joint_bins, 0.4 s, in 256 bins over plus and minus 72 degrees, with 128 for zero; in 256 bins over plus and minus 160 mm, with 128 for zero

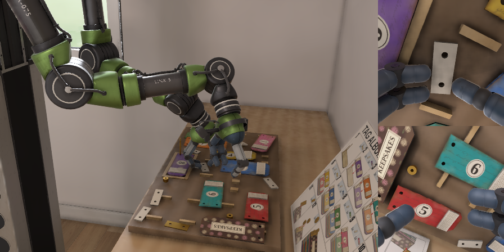R joints -23 15 82 -39 -87 -104, 563 -91 130, 0 0 -100, -59 81 0, 50, tips 0 -34 131, 12 33 132, -12 33 132. L joints -24 -3 87 -33 -57 -124, 473 104 30, 1 0 -100, 94 35 1, 20, tips 0 19 130, 12 -18 130, -12 -18 130. Torso joints 783. Base. Camera 638 -930 583, -19 91 -37, 98 21 1

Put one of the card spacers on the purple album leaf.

128 128 128 128 128 128 102 128 128 128 128 128 128 128 128 128 128 128 127 128 129 129 39 128 128 128 128 128 128 128 128 128 128 128 128 128
